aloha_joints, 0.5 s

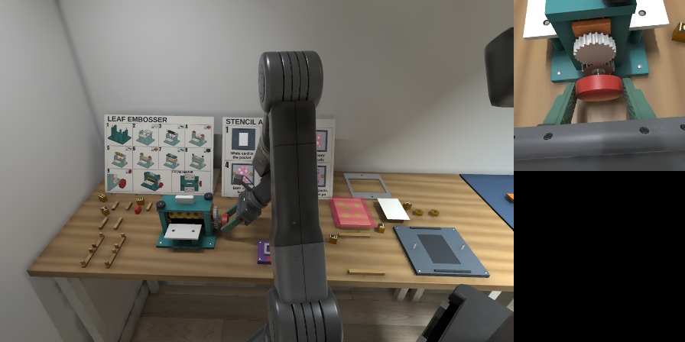R joints 32 36 102 61 53 -124, 467 -112 49, 48 52 -71, 74 -68 0, 54. Torso joints 438. Base. Camera -102 252 693, 63 -54 -56, -65 -76 0
[0.567, 0.628, 1.776, 1.070, 0.920, -2.161, 0.49, 0.438, 0.000, 0.000, 0.000]

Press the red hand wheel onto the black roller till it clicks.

[0.535, 0.632, 1.772, 1.086, 0.900, -2.149, 0.40, 0.438, 0.000, 0.000, -0.001]
